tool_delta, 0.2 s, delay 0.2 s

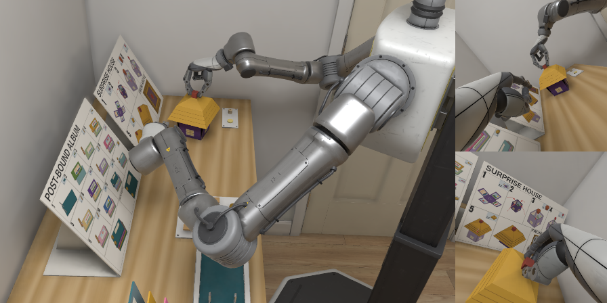R -64 810 1375, -20 98 -5, -93 -17 33, 16, tips 16 32 134, 26 64 136, 7 64 135, -11 46 60. L -148 842 1095, -2 86 51, 4 51 -86, 0, tips 27 -85 102, 31 -119 131, 5 -43 70, -11 -41 64. Base. Camera 975, 4 61 79, 100 -6 0

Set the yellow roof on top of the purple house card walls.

R498494523500500500485t499515496i499492497m500495498r500500500 L500500500t500500500i500500500m501501499r500500500 B500500500
